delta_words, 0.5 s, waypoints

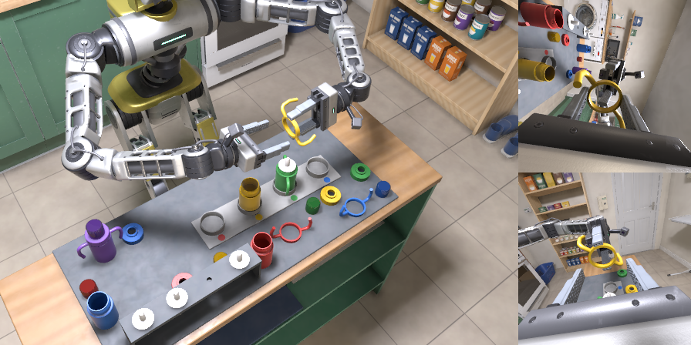R 71 899 815, 82 15 55, 56 -4 -83, 76. L 119 898 850, -81 10 -58, -13 -99 1, 57. Base. Camera 1185, 3 79 61, 100 -4 0

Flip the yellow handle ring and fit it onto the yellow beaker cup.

R left 6 up 12 near 5 tipnear 1 ccw 2 tipright 11 L left 9 up 11 near 10 tipnear 1 tipleft 6 close 10 B500500500
